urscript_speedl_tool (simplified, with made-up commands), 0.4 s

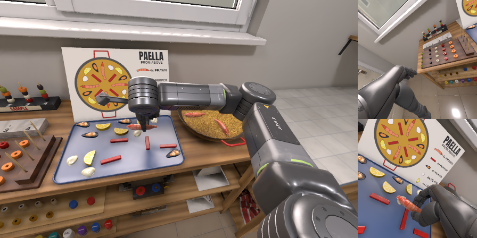R -87 390 408, 0 100 1, -8 -1 100, 12, tips 15 32 124, 24 59 126, 7 59 125, -10 41 57, -22 41 52. L -545 240 -45, 0 100 0, 62 0 -78, 96, tips 15 12 123, 21 -106 124, 4 -106 125, -13 -107 122, -28 -104 102. Base. Head -39 34. Camera 480, 6 65 76, 100 -10 0

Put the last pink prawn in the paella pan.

right: speedl(in_tool([-0.220, 0.203, 0.001, 0.01, 0.00, 1.13]), a=5)
right: rq_move(255)
right: set_thumb([0.000, 0.000, 0.000])
right: set_index([0.000, 0.000, 0.000])
right: set_middle([0.000, 0.000, 0.000])
right: set_ring([-0.002, 0.004, -0.003])
right: set_little([0.000, 0.000, 0.000])
left: speedl(in_tool([0.001, 0.000, 0.000, 0.00, 0.00, 0.00]), a=5)
left: rq_move(0)
left: set_thumb([0.000, 0.000, 0.000])
left: set_index([0.000, 0.000, 0.000])
left: set_middle([0.000, 0.000, 0.000])
left: set_ring([0.000, 0.000, 0.000])
left: set_little([0.000, 0.000, 0.000])
set_base([0.000, 0.000, 0.000])
set_head([0.00, 0.00])
